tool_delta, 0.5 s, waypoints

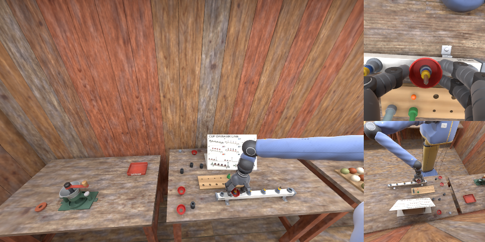R 350 801 462, -1 100 -1, -100 -1 -5, 48, tips 0 -36 176, 15 34 178, -15 35 178. Base. Camera 882, 0 50 87, 100 0 0

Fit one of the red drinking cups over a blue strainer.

R500500502500500500499t500500500i500501500m500500500 B500500500
